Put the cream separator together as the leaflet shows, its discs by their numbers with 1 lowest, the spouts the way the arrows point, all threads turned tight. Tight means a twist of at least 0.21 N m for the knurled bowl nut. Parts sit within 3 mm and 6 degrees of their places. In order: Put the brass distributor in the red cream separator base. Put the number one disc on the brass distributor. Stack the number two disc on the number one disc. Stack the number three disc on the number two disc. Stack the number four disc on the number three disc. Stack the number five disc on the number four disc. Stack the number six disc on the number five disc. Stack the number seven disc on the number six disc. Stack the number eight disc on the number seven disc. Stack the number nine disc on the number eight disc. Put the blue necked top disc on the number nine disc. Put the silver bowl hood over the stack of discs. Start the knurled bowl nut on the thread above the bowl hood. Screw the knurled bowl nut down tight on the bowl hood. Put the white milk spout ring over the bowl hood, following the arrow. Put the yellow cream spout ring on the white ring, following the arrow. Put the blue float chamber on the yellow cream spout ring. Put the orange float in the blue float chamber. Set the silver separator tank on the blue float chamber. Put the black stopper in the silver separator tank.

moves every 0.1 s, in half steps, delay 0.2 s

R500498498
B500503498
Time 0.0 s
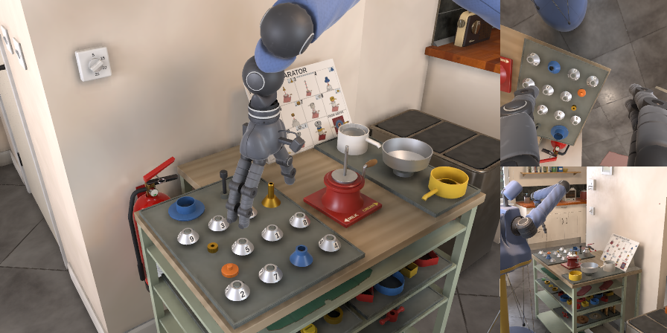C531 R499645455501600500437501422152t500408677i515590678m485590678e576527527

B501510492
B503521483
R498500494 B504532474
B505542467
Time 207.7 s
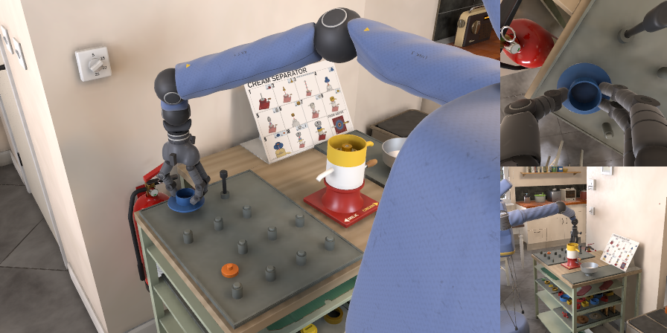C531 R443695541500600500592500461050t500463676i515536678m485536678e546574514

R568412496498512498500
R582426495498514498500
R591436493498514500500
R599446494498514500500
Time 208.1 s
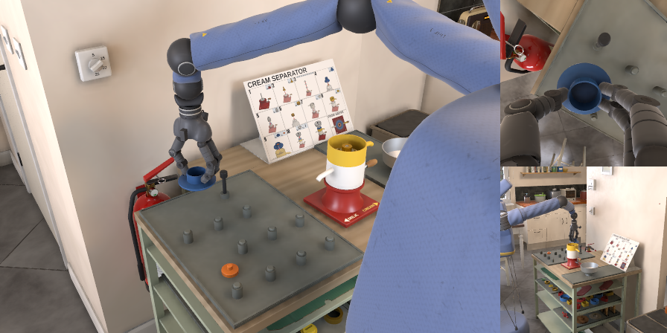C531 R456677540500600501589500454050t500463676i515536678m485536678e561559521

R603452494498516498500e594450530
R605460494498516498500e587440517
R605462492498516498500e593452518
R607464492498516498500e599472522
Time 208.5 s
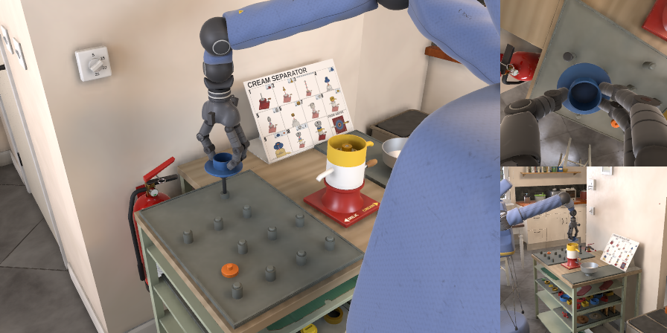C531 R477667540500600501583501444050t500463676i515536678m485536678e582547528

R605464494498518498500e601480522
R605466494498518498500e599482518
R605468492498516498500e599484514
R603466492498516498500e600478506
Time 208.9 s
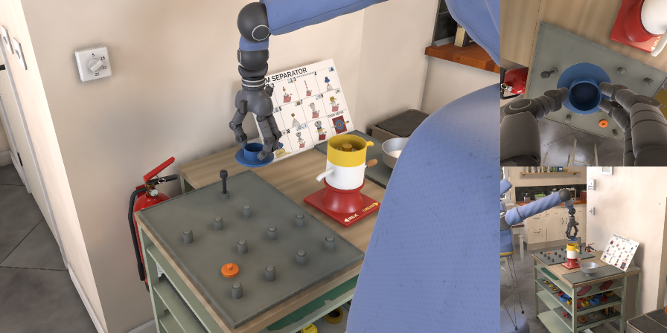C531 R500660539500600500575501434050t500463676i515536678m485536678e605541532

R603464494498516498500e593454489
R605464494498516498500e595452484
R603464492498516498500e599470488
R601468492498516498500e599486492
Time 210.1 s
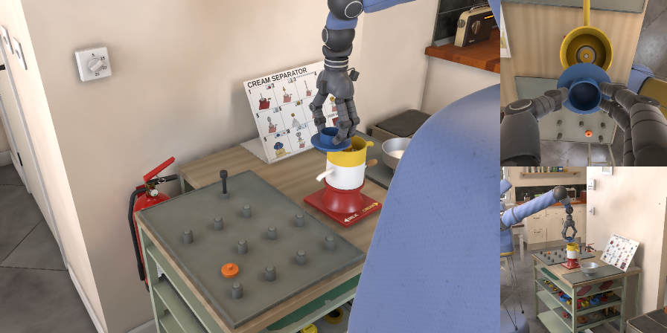C531 R547650537500600499556499417050t500463676i515536678m485536678e651532529

R500496498
R502496500
R510498505
R519498511
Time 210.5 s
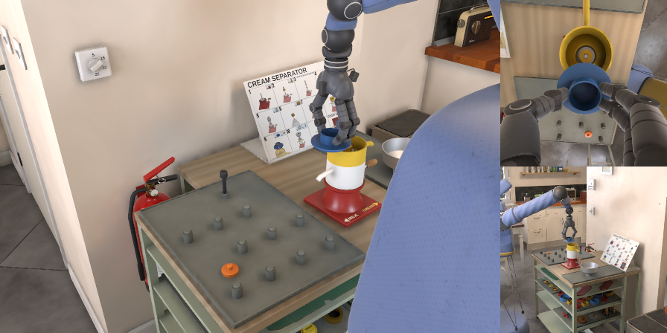C531 R547650537500600499556499417050t500463676i515536678m485536678e651532529

R535498522502500500500e536504496
R548498529e547504493
R550502529e548510495
R546506529e542514497
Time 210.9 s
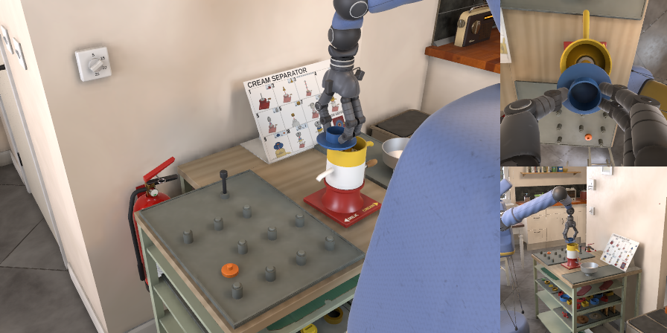C531 R554651542500600500556500417050t500463676i515536678m485536678e657533528

R527512518
R510518507
R500520498
R498514496
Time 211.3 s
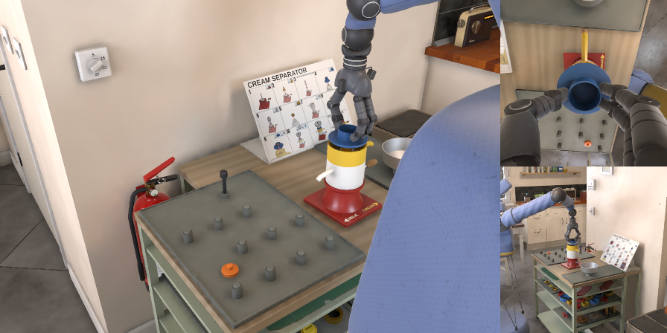C531 R561654547500600500556500417050t500463676i515536678m485536678e663535528

R498506496
hold
hold
hold
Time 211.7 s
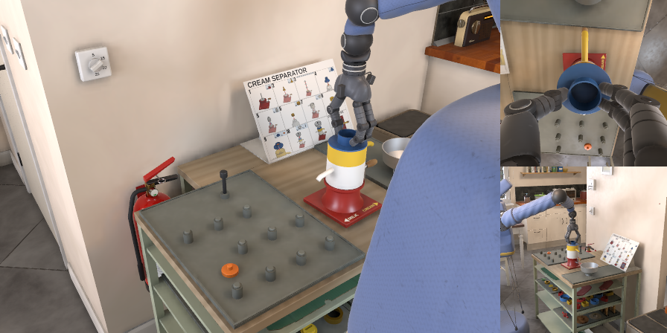C531 R561656547500600500556500417050t500463676i515536678m485536678e663536529

hold
R498498496
R496498496
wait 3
R498498498502500500500
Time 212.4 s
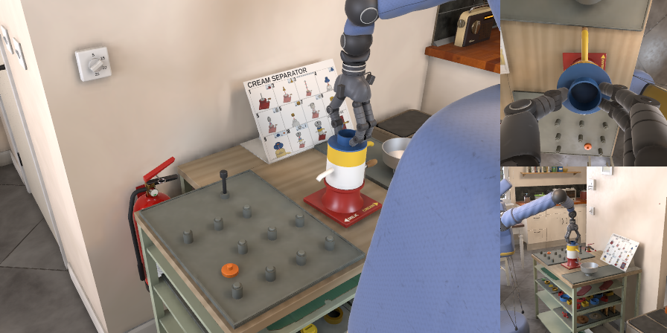C531 R560656546500600500556500417050t500463676i515536678m485536678e662536529

Rt500509499i500493499m500493499
Rt500503500i500497500m500498500
Rt500499500i500501500m500501500
Rt500498500i500502500m500502500
Rt500497500i500503500m500503500
Rt500496500i500504500m500504500
R500498496t500496500i500505500m500505500
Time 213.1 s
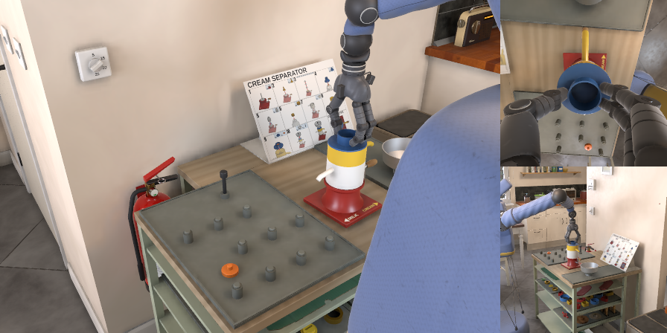C531 R560656546500600501556500417054t500461677i515538678m485538678e662536529

Rt500497500m500503500
Rt500498500i500502500
hold
hold
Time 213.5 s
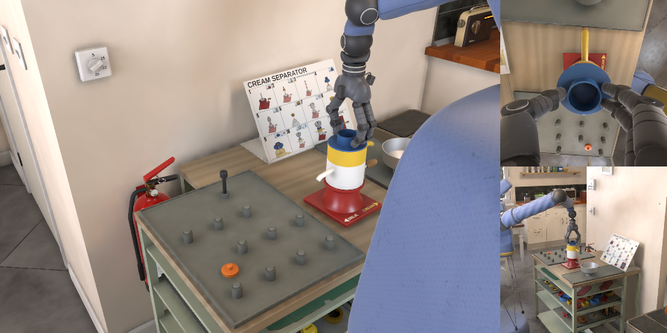C531 R560656546500600501556500417063t500457677i515542678m485542678e662537529

hold
R498488498
R498480498
R498478496
R500484496
R500490498
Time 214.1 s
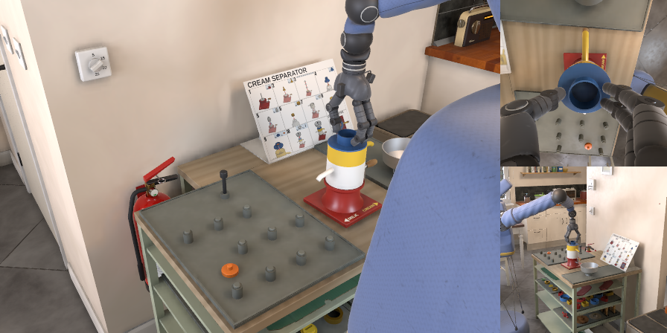C531 R560654546500600501556501417063t500457677i515542678m485542678e663535528

hold
hold
hold
Rt500497501i500503501m500503501
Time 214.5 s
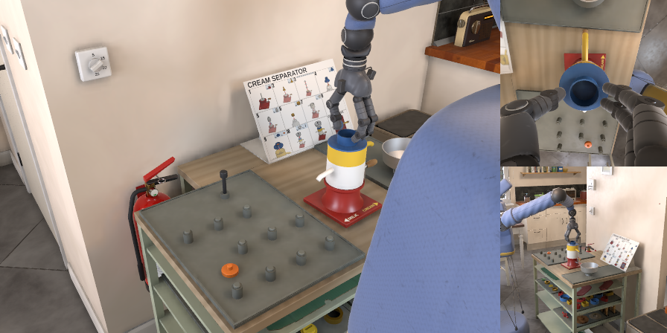C531 R560653547500600501556500417063t500457677i515542678m485542678e663535528

R498496496t500485504i500514503m500514503
Rt500472504i500528503m500525503
Rt500461500i500540499m500539500
Rt500469497i500529498m500535497
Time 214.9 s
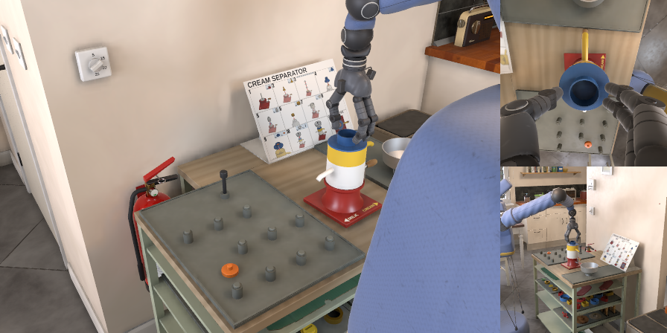C531 R560653546500600501556500417093t500441681i515557681m485556681e663535528

Rt500483497i500520497
Rt500490497i500509498
hold
Rt500497499
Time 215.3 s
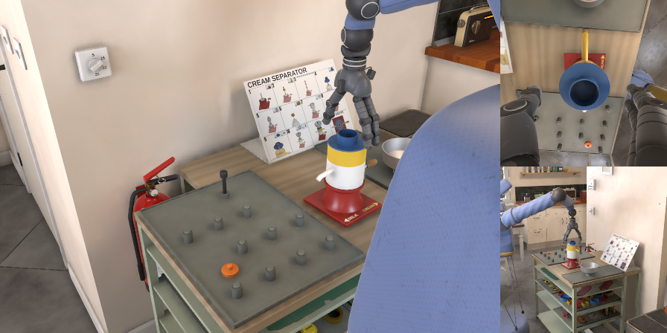C531 R560653546500600501556500417152t500410678i515590679m485590678e663535528

R496492494t500508500i500492500m500492500
R491484489500498500500t500513500i500488500m500488500
R475486476500494500500i500490499m500489499e480490501
R452502457500490500500t500508499i500491499m500490499e457494507
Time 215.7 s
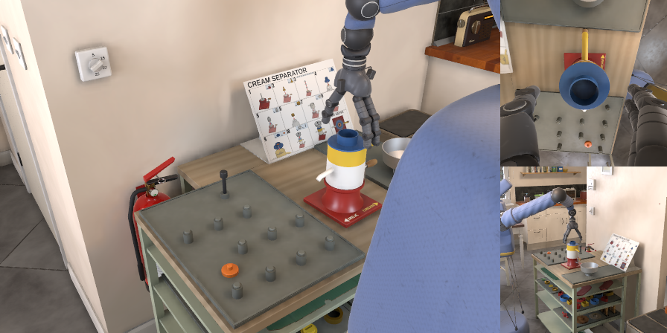C531 R560651546500600501557500418144t500416677i515582679m485582679e662534528

R433520442500488500500t500507500i500490500m500489500e439504514
R424536433500486500500t500507500i500489500m500488500e427514520
R422542431500486500500t500507500i500489500m500487500e421520521
R422542431500486500500t500507500i500489500m500488500e419522519
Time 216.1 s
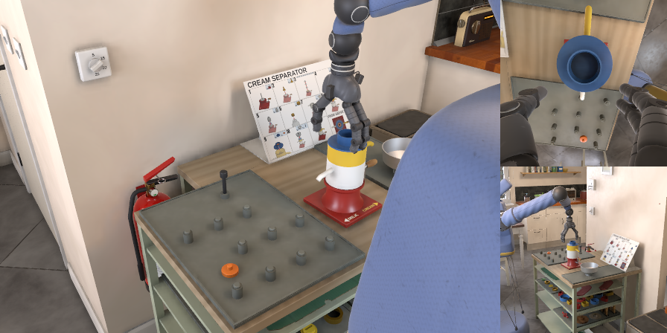C531 R547655535501600501564500423121t500426677i515570678m485568678e650533530

R422542429500486502500t500507500i500489500m500488500e417524517
R422542429500484502500t500508500i500488500m500488500e415524513
R422544429500484502500t500509500i500488500m500488498e409526511
R422542429498486500500t500509500i500488496m500488492e407528509
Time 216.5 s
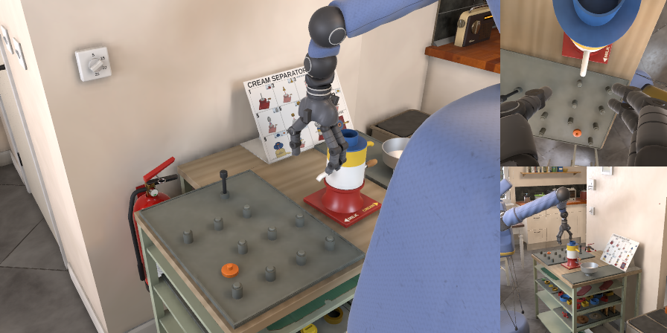C531 R531665521501600501571500430097t500435677i515556678m485553678e630537533

R422542431498486500500t500509500i500488490m500487486e408528505
R422544431500484502500t500509500i500487484m500492488
R422544429500484502500t500509499i500496493
R422542429500486502500t500511492i500497493m500498495
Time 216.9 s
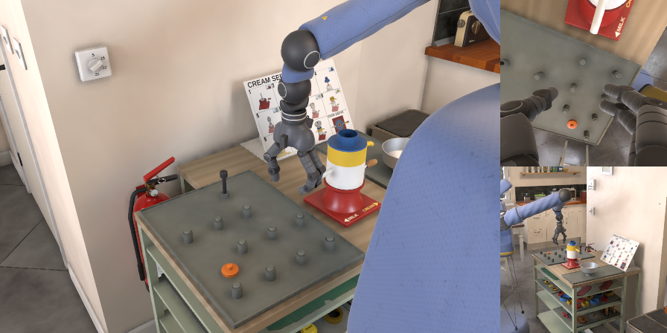C531 R517673508501600500578499437072t500445677i515541671m485538667e614540533

R424542429500486500500t500512487i500498496e403534488
R422542431500486502500t500511484i500498496e403532482
R422544429500484502500t500510495i500496497m500496498e403534478
R424544431500484502500t500498502i500500499m500500499e405538474
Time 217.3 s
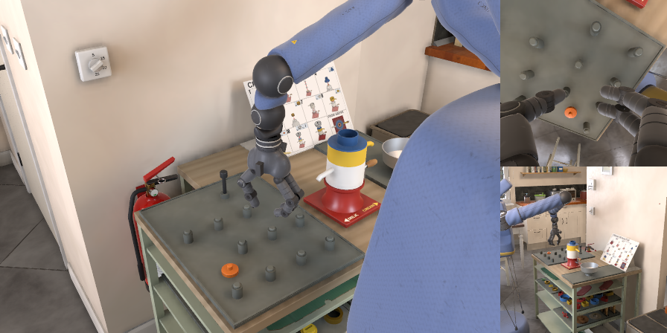C531 R498684492501600500585500447050t500462664i515535661m485534660e587549530

R426542433500486500500t500499498m500501500
R428542436500488500500t500502498i500498500m500498500
R437542444500488502500t500509497i500493498m500493498
R452542457500490502500t500500497i500501500m500501500
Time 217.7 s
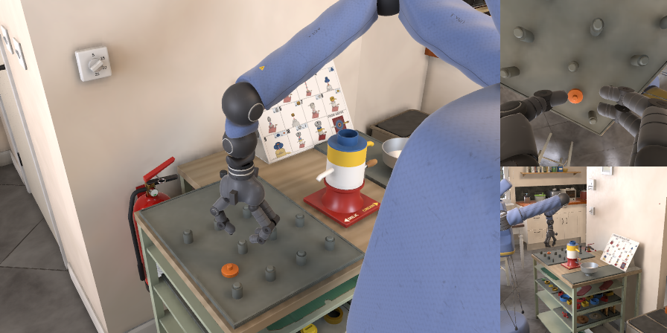C531 R485693480501600500590499456048t500463662i515534660m485534660e571554525

R471534474500494502500
R487526485
R496516496m500502501
hold
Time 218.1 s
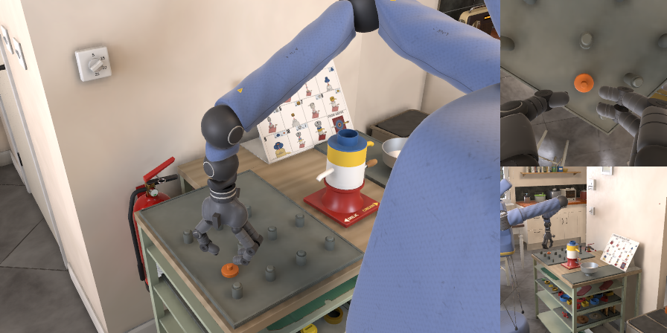C531 R476701472501600500592499461046t500465659i515533660m485533659e558562520

R500500498
hold
Rt500501501i500499500m500499500
Rt500505499i500496499m500496499
Rt500502500i500499500m500498500
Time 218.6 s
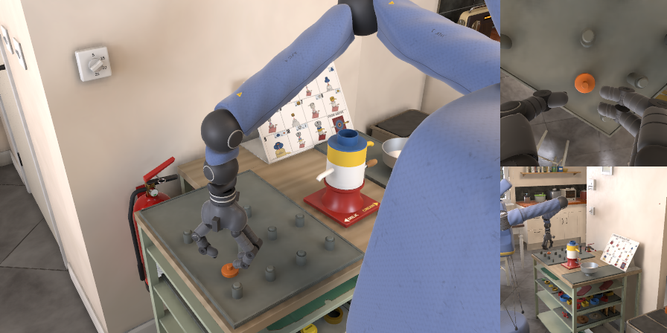C531 R475703472500600500592500461048t500464659i515534660m485534660e557564520

Rt500507498i500494499m500494499
Rt500499501i500501501m500500501
Rt500498501i500501501
hold
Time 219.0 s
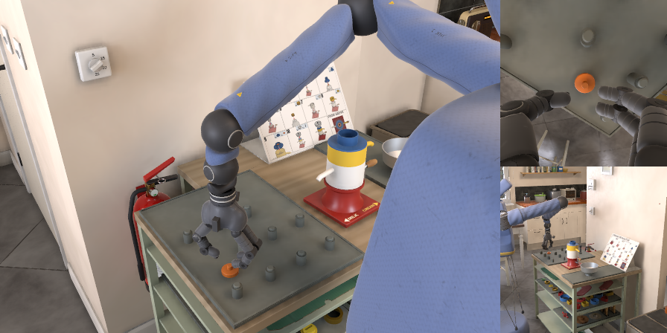C531 R475703472500600500592500461038t500469658i515530659m485530660e557564520

hold
Rm500501500
hold
hold
R502498498
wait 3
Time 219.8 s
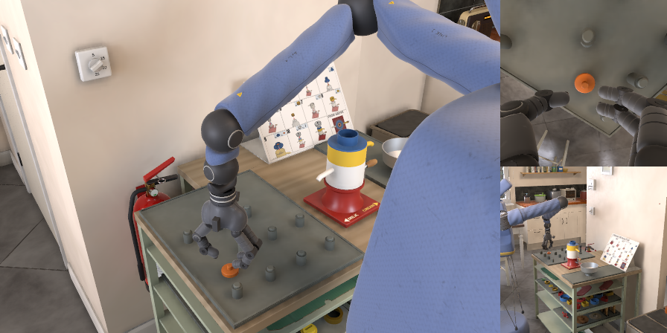C531 R476703472500600500592500461044t500466659i515532660m485532660e557564520

R500508498t500506500i500495500m500495500
R502520500
R502530500t500505500i500495500m500495500e492520500
R502534498t500503500i500496500m500495500
R500528498t500499499i500499499m500499499
